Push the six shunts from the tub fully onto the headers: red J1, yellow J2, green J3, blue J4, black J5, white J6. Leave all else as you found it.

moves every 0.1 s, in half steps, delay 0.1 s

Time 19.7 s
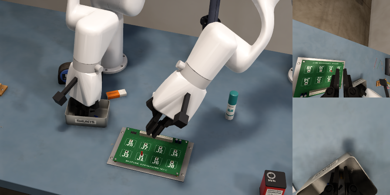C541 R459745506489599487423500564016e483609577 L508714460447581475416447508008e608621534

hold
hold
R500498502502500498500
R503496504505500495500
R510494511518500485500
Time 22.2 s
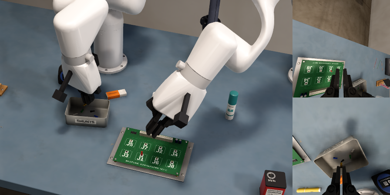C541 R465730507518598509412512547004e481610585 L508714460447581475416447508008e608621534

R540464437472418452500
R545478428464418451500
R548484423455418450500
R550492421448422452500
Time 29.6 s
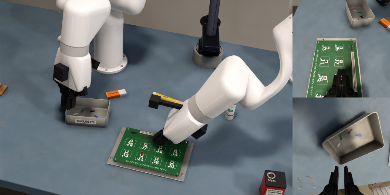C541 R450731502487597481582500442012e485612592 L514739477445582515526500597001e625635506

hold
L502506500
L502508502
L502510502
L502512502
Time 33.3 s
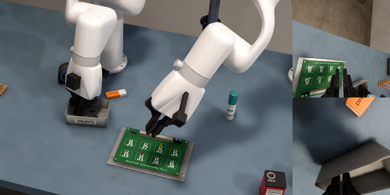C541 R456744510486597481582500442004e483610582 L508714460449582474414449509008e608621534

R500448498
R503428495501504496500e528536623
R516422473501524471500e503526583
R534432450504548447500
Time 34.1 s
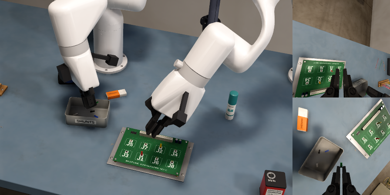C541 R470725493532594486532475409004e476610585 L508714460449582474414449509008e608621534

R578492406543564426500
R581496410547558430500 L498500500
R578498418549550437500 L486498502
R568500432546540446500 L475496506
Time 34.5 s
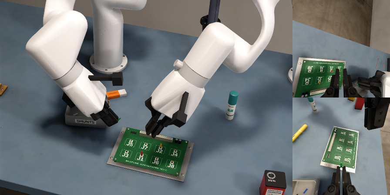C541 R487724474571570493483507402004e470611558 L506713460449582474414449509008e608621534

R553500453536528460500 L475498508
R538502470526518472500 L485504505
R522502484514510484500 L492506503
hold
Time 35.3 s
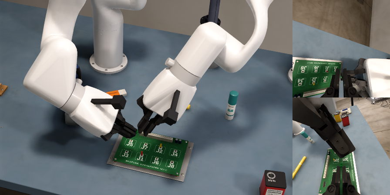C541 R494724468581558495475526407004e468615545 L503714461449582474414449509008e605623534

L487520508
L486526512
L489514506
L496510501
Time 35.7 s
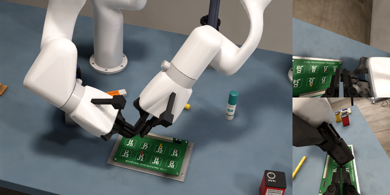C541 R494724468581558495475526407004e468615545 L501717463449582474414449509008e603624533

L496506503
hold
hold
L500500500500500500492
hold
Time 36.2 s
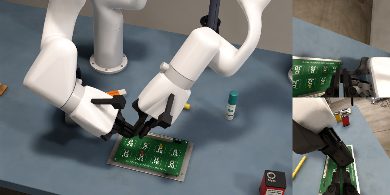C541 R494724468581558495475526407004e468615545 L500718463449582474414449509008e602625533

L500500500
hold
hold
hold
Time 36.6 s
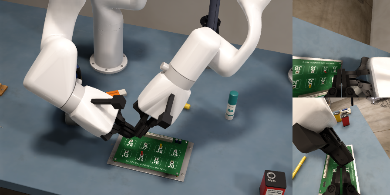C541 R494724468581558495475526407004e468615545 L500718463449582474414449509001e602625533

hold
hold
R500500500500500500510
R500500500500500500506
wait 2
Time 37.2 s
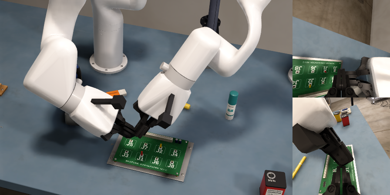C541 R494724468581558495475526407006e468615545 L500718463449582474414450509001e602625533

hold
hold
hold
hold
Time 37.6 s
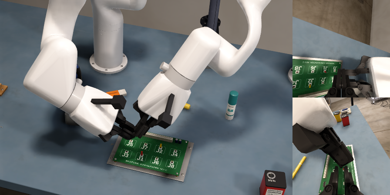C541 R494724468581558495475526407012e468615545 L500718463449582474414449509001e602625533

R494500501 L502498500
R481500505 L504496497
R467500511515512504500 L502496500497510496500
R461496521542534507500 L495504507491528493500
R462494528565556512500 L488514516482552491500
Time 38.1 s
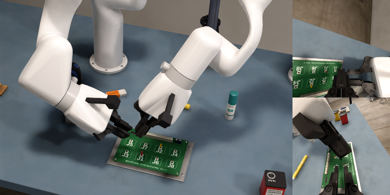C541 R489724471579561494466536413012e468614548 L500718464449583476414452517001e603625532

R461494537578572516500 L483526523476576488500
R464496542580580517500 L481530523469592487500
R469496546580586515500 L478532524466598491500
R477500544575588514500 L477534522467598495500
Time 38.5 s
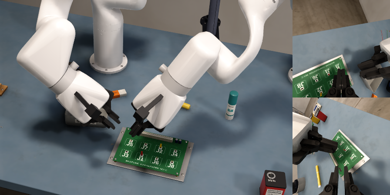C541 R481723479568573491428563473012e470610561 L497724468446584490437468571001e606629522

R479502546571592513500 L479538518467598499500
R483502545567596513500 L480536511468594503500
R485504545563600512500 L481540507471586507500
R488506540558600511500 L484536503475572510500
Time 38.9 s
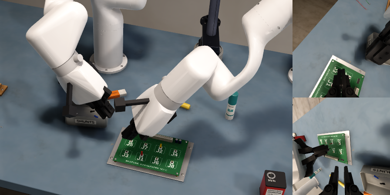C541 R477724489551585487436548560012e473609576 L492732471445583509501491600001e609639509

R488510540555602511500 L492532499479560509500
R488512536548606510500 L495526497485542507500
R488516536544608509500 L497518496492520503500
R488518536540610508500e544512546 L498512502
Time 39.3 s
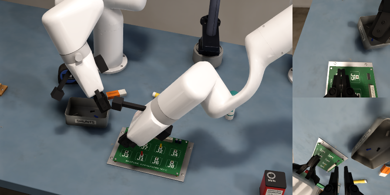C541 R475726495537592485487521597012e478610587 L491737471445582515526500596001e610647503

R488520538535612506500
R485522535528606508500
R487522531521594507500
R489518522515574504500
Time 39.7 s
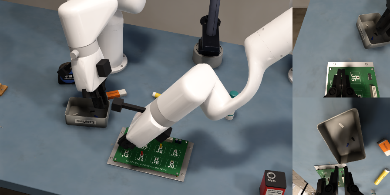C541 R472730502520596483556503583012e487613595 L491737471445582515526500597001e610647503

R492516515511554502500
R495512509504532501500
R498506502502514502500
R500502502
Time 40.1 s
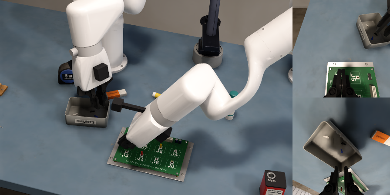C541 R471733505514598483576500565012e490614596 L491737471445582515526500597001e610647503

R500498498500500500500
hold
L500500500500500498500
L498502500496500490500
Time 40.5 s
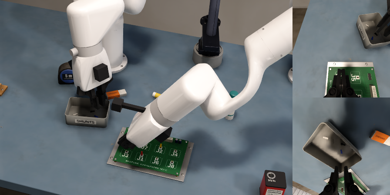C541 R471732505515597483576500565012e490614596 L491738471445582515526500597001e610647503

L496500501495500481500
L494498503495502479500
L498496498495500483500
L502502498496500488500
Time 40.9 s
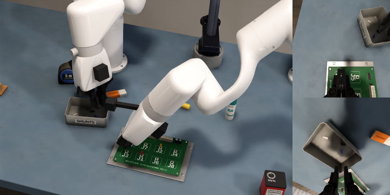C541 R471732505515597483576500565012e490614596 L491737471456589512526500596001e605645507

hold
hold
hold
hold
hold
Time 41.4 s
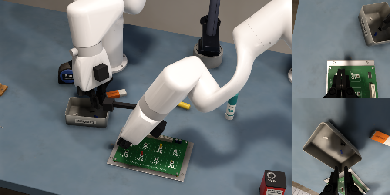C541 R471732505515597483576500565012e490614596 L490738471457590512526500596001e604645508

hold
L501502504
L501502506
hold
L500500502
L502504500
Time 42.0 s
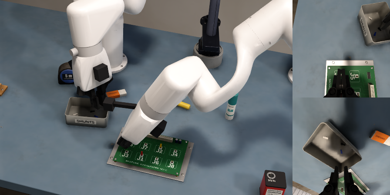C541 R471732505515597483576500565012e490614596 L491738472457590512526500596001e604645508

L502506500
L502506500
L500506500
L500506500
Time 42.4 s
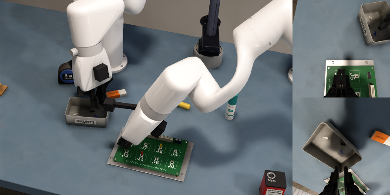C541 R471732505515597483576500565012e490614596 L491739472457590512526500596001e604645508

hold
hold
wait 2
L502504500
L502508500
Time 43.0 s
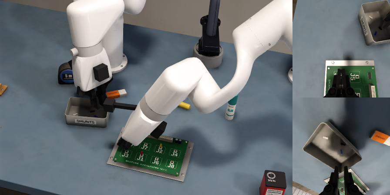C541 R471732505515597483576500565012e490614596 L491739472457590512526500596001e604645508

L502510502
L502512502
hold
hold
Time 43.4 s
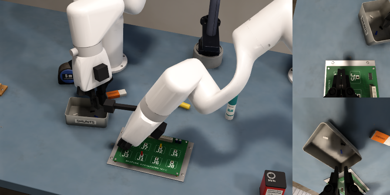C541 R471732505515597483576500565012e490614596 L491740472457590511526500597001e603646507

hold
R498510500 L502506502500500500510
R496522501 L500504500500500500506
R498534502 L500502500
R500538498
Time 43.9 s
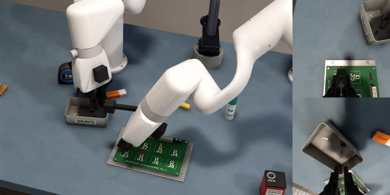C541 R471736505515597483576500565012e487612591 L491741472457590512526500597014e603646507

R502544500 L496494501500500500500
R504544499 L500498500
R502534502
R500520500498500500488 L500496500
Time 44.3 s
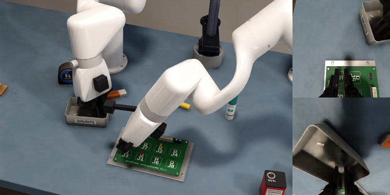C541 R471744505515597483576499565012e481609578 L491740472457590512526500597012e603646507

L500486500
R500504500 L500472500502494500497
L506454497508468499500
L516450497516438499500
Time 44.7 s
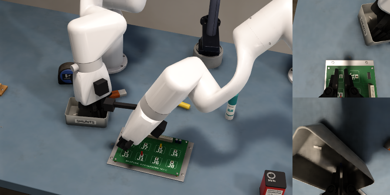C541 R471745505515597483576500565004e480609577 L491736472457590511523499597012e604642509

L525448494522416500500
L534450484527404504500
L537450478528400508500
L539456476528402512500
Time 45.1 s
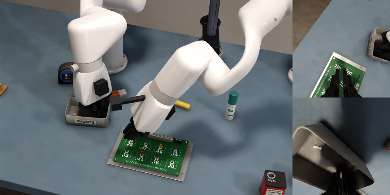C541 R471745505515597483576500565004e480609577 L496725470453588498464483592008e607630519

L540460473531400515500
L538462470531402517500
L534466470528414520500
L526474475523430519500
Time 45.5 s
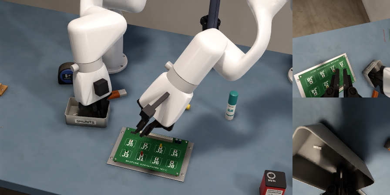C541 R471745505515597483576500565004e480609577 L504717464450585483419460543008e609623529

L521482478519448515500
L514488486512464510500
L507494495505482505500
hold
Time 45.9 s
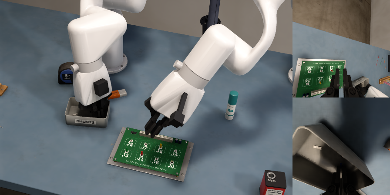C541 R471745505515597483576500565004e480609577 L508714460448582475415449509008e610621532

hold
hold
R502490500
R502476500
R502448498
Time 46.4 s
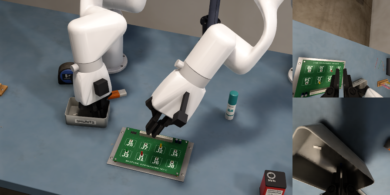C541 R471743504515597482576500565004e481609580 L508714460448582475415449508008e610621532

R502432500500492500500
R505428495494460499500
R513442492489422496500
R523458480481398493500
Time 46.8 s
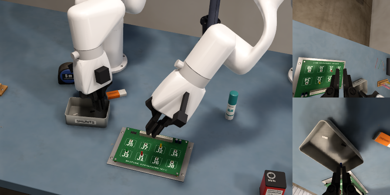C541 R473731504520596483557503582004e487613597 L508714460448582475415449508008e610621532

R526466472474390492500 L500500500
R527474469468388493500
R525478466462390492500
R525484466458392491500
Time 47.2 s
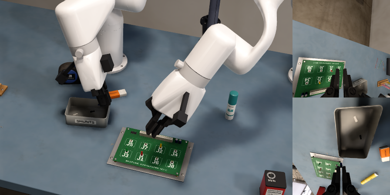C541 R477725499535592485493519598004e479611592 L508714460448582475415449508008e610621532

R523486464454394491500
R520490462448396490500
R520494458445400489500
R519496456439400488500
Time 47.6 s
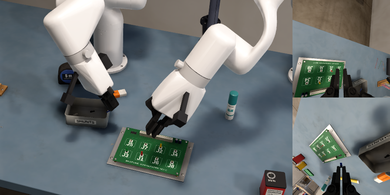C541 R482723490553584488430552550004e472609580 L508714460448582474415449508008e610621532

R519498454435404488500
R519502452431408487500
R522502450429410485500
R526504447424414484500
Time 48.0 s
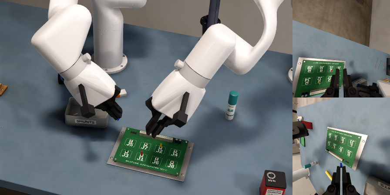C541 R487723480568573491428563471004e471610563 L508714460448582475415449508008e610621532

R526504447422420484500 L498500500
R527506451427428486500 L486498502
R526504457435442486500 L475496506
R522504470450458490500 L473498508
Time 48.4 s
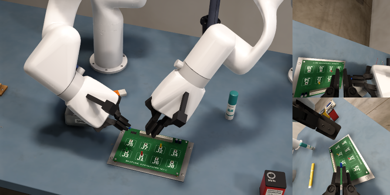C541 R491723471577563494459543420004e470614548 L507713460448582475415449508008e608622532

R515502481464472492500 L481502505
R509500491481486495500 L494506501
hold
L498498500500500500500
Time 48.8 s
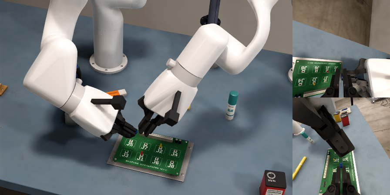C541 R494724468581558495476526406004e470615544 L503714462448582475415449508008e607623532

hold
hold
L495512505
L487522508
